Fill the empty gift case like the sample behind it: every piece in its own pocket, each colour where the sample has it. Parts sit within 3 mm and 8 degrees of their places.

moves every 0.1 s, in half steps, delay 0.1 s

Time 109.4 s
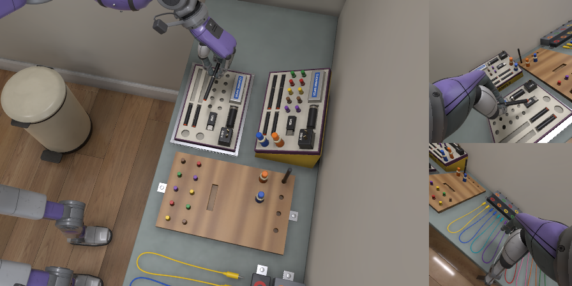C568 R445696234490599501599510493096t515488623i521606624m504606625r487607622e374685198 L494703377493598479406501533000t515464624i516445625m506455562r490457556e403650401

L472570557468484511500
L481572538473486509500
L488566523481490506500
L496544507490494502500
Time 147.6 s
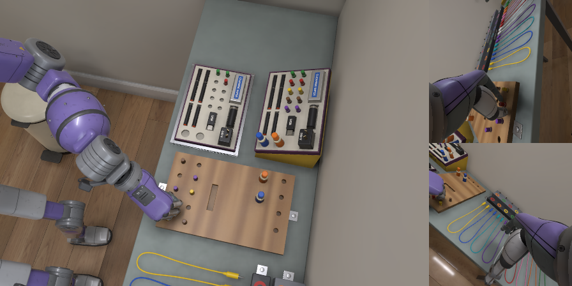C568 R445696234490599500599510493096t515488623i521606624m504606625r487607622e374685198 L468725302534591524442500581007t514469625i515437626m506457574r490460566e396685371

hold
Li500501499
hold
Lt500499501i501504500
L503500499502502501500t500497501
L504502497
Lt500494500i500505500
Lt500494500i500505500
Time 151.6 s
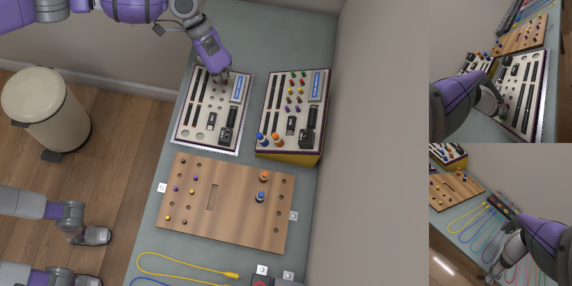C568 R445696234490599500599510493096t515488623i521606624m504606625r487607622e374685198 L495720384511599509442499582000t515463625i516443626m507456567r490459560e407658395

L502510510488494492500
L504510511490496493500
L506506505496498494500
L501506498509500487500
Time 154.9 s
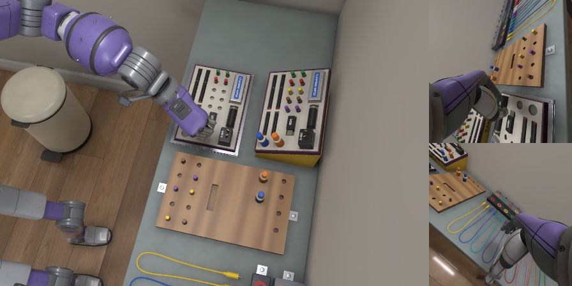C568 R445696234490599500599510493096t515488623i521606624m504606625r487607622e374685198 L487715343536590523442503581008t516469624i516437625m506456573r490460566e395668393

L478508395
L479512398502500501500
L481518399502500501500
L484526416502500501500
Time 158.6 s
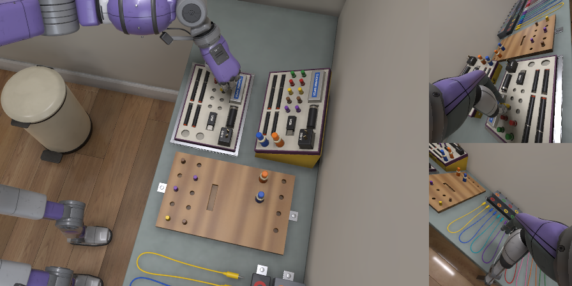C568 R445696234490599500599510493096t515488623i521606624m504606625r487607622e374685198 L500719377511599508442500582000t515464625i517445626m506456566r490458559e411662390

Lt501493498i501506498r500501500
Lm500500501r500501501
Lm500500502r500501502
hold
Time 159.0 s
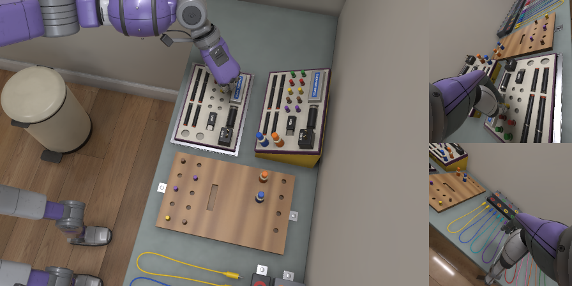C568 R445696234490599500599510493096t515488623i521606624m504606625r487607622e374685198 L500720377511599508442500582000t515464625i516444626m506456565r490458558e411663389

hold
L500504504491496496500
L503510508482492491500
L505510509484494492500
L506506505494498495500
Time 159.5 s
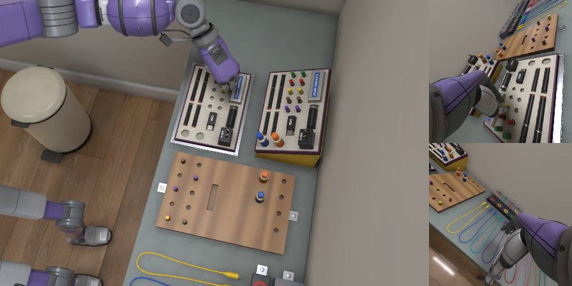C568 R445696234490599500599510493096t515488623i521606624m504606625r487607622e374685198 L500720377513599505441504581000t515463625i516444626m506456567r490459560e410664389

L500504500509500487500
L494506495519500476500
L488506492525500468500
L488506492525500468500
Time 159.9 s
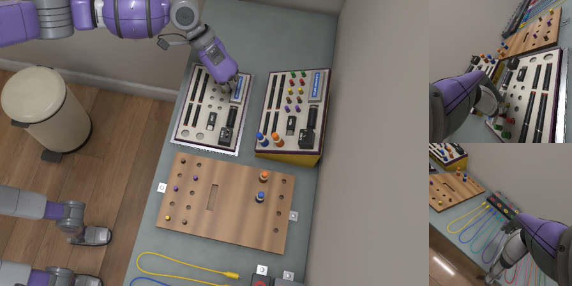C568 R445696234490599500599510493096t515488623i521606624m504606625r487607622e374685198 L501722378521598504440509580000t515463625i516444626m506456567r490459560e406666390

L492506494515500478500
L497504496
hold
hold
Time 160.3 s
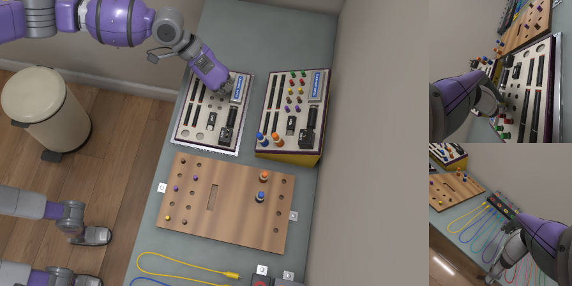C568 R445696234490599500599510493096t515488623i521606624m504606625r487607622e374685198 L500723377538591517442509581000t515463625i516444626m506456567r490459560e398668392

hold
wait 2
L500502500t500497499i500504499
Lt499500500i500501500
Lt500501500i500499500
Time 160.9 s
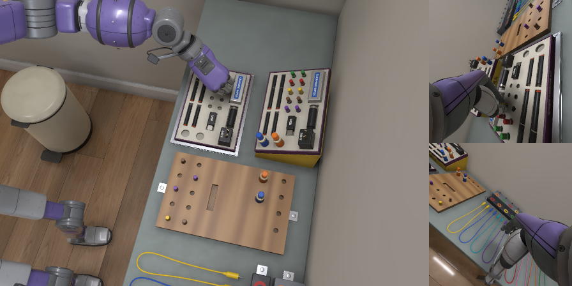C568 R445696234490599500599510493096t515488623i521606624m504606625r487607622e374685198 L500723377538591517442509581000t515464625i516444626m506456567r490459560e398668392

Lt500502500i500498500
Lt501502500i500498500
Lt501503500i500497500
L500488500t500505500i499494499m500500502r500501502
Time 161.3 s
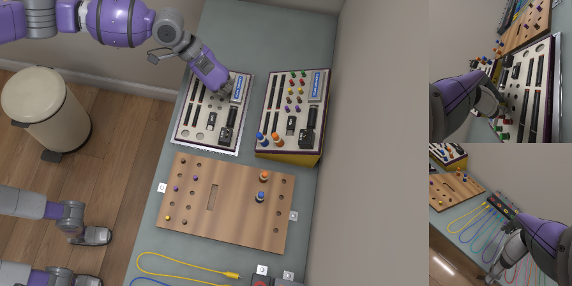C568 R445696234490599500599510493096t515488623i521606624m504606625r487607622e374685198 L500723377538591517442509581002t515466625i516442627m506455567r490459560e398668392

L498476495t500503500i499495499r500501504
L487472471502500501500i499497499m500500502r500501505
L475478443m500500502
L467484419502500501500m500500502r500500503
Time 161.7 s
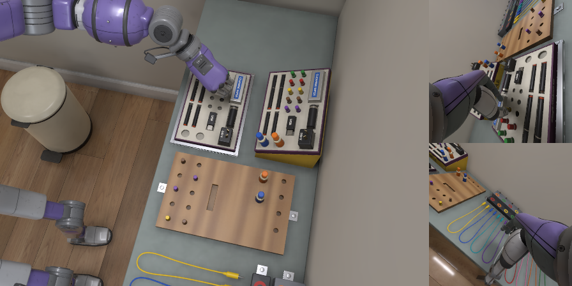C568 R445696234490599500599510493096t515488623i521606624m504606625r487607622e374685198 L498719373537591518442508581008t515469625i515437625m506455569r490460564e397666394

L462490405502500501500m500500502
L462494401504502502500m500500502
L461496403m500500502
L459498402502500501500
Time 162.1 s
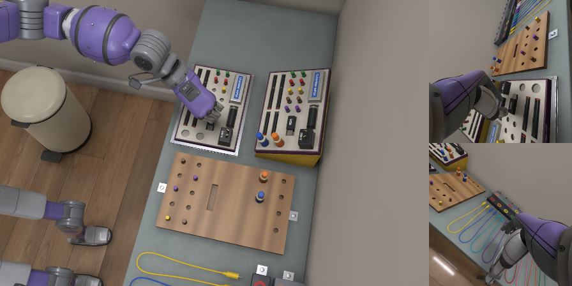C568 R445696234490599500599510493096t515488623i521606624m504606625r487607622e374685198 L491717354537591519442506581008t515469625i515437625m506456572r490460566e393669393

L459500402502500501500m500500502
L460500400504500502500m500501501
L459502402m500501501e494548444
L459502402502500501500
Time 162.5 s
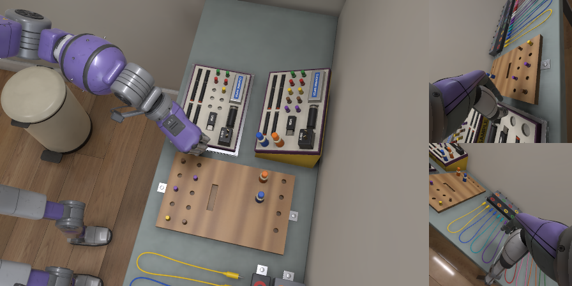C568 R445696234490599500599510493096t515488623i521606624m504606625r487607622e374685198 L483717334536591521442504581008t515469625i515437625m506456574r490460566e391677385

L459504402502500501500
L461504403504500502500
L461506403
L461510403504500502500
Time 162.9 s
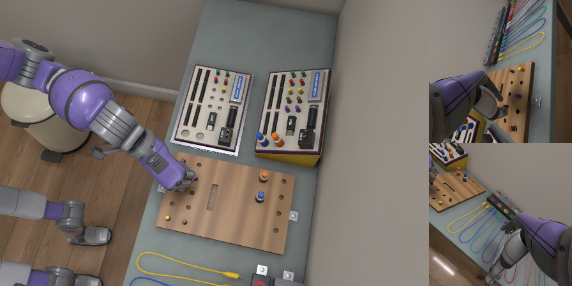C568 R445696234490599500599510493096t515488623i521606624m504606625r487607622e374685198 L475717314535591523442502581008t515469625i515437625m506457574r490460566e390686372

L460512404
L468516417
L474522436502502501500
L486526464
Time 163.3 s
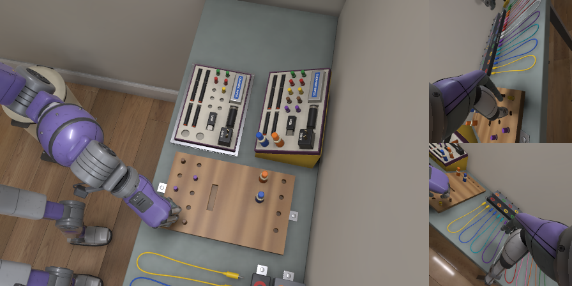C568 R445696234490599500599510493096t515488623i521606624m504606625r487607622e374685198 L468720297535591524441501581008t515469625i515437625m506457574r490460566e389692358

L495528488
L498518499
hold
hold
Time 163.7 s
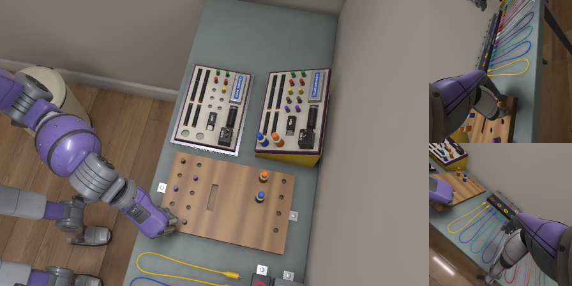C568 R445696234490599500599510493096t515488623i521606624m504606625r487607622e374685198 L467724293534591525442500582008t515469625i515437625m506457574r490460566e388694354

hold
Lt500500499
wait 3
L502502501t500499500i500502500
L504502502500498500500t500497500i501505500
hold
Lt500497500i501505500
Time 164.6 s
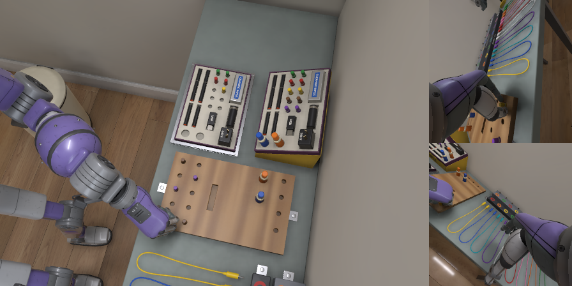C568 R445696234490599500599510493096t515488623i521606624m504606625r487607622e374685198 L467725293534591525442500581005t515468624i516439626m506457574r490460566e388694354

L500502500t500497501i501506500
L500500500
L500488500t500497500i501507499
L500474504t500496500
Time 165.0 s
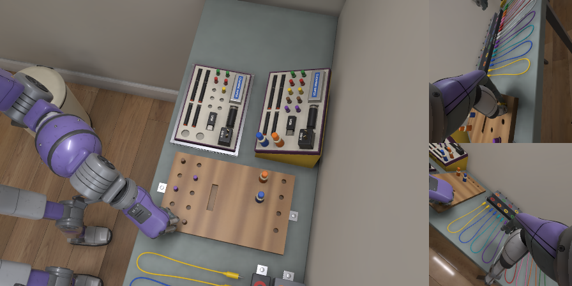C568 R445696234490599500599510493096t515488623i521606624m504606625r487607622e374685198 L467724293534591525441500581001t515465625i516443626m506457574r490460566e388694354

L509462527498500504500t500494498i500505498r500500499
L518458554496500504500m500500497r500500497
L528466579495500506500
L531478591496500509500m500500497r500500497
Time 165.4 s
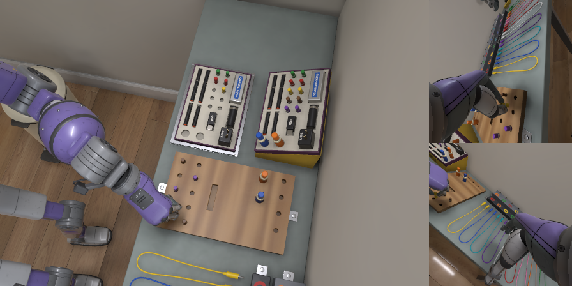C568 R445696234490599501599510493096t515488623i521606624m504606625r487607622e374685198 L469717300533592523442500581000t515464625i516444626m506457573r490460564e390692358

L534482602496500509500m500500497r500499497
L536486603494500508500
L536490603494500508500
L534494602494500508500e505460558
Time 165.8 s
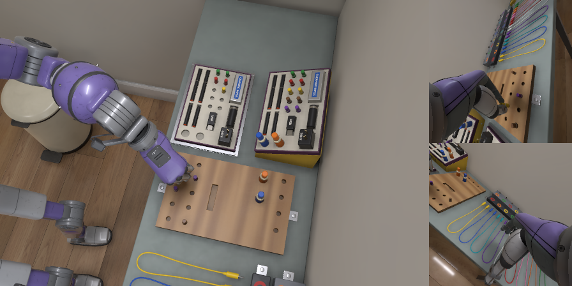C568 R445696234490599501599510493096t515488623i521606624m504606625r487607622e374685198 L476714320527594519442500581000t515464624i516444626m506456569r490459561e393685373

L534496602496500509500e504462551
L535498605496500509500e506462546
L535500605494500508500
L534500602494500508500
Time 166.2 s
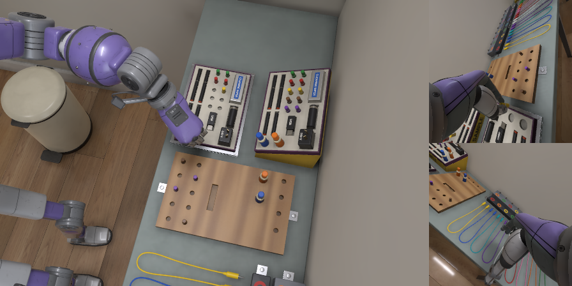C568 R445696234490599501599510493096t515488623i521606624m504606625r487607622e374685198 L482713341521596516442500581000t515464624i516444626m506456569r490459561e394677384

L536502603494500508500
L536504603494500508500t501494498i501506498m500500498r500500499
L534510602494498508500i501507498
L533514599496498509500t501493498i501508498m500500497r500500498
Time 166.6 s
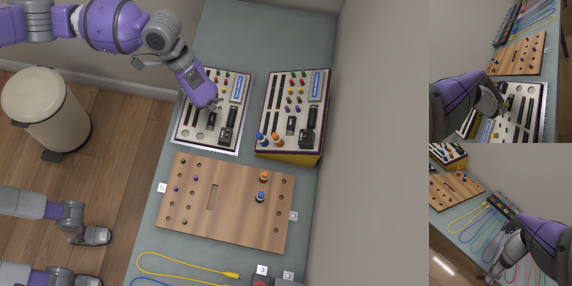C568 R445696234490599501599510493096t515488623i521606624m504606625r487607622e374685198 L489714362516598511442500581000t515464624i516444626m507456568r490459560e397670390

L528520583496500507500m500499498r500499498
L522526564m500499498
L512526535499500502500r500499498
L505520513t501492498m500500499
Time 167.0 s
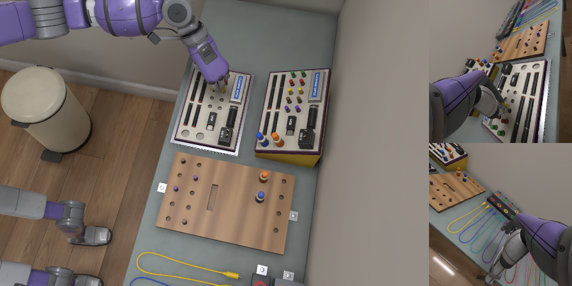C568 R445696234490599500599510493096t515488623i521606624m504606625r487607622e374685198 L494718378512599508442500581000t515464624i516445626m507455566r490458558e404667390

L500512500t501494499i501505498r501500500
Lt501495499m500501501r500501501
Lm500501502r500501502
Lr500501502
